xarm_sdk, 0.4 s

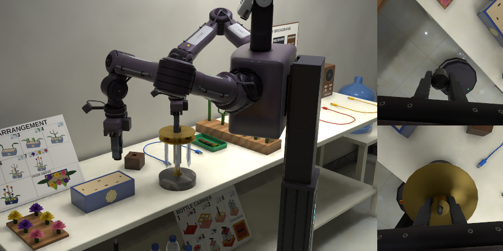R 403 -137 242, 0 0 -100, 34 -94 0, 31. L 420 342 328, 0 0 -100, 19 -98 0, 31. Base. Camera -281 1675 967, 31 -89 -35, -94 -33 0
right.set_servo_cartesian([403.4, -137.2, 242.5, 180.0, 0.0, 19.8])
right.set_gripper_position(241)
left.set_servo_cartesian([420.1, 342.4, 328.5, -180.0, 0.2, 10.9])
left.set_gripper_position(236)
base.move(0.0, 0.0, 0.0)

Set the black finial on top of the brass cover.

right.set_servo_cartesian([403.9, -137.3, 245.5, 179.9, 0.1, 19.8])
right.set_gripper_position(357)
left.set_servo_cartesian([419.3, 318.4, 329.6, -180.1, 0.3, 8.5])
left.set_gripper_position(160)
base.move(0.0, 0.1, 0.0)
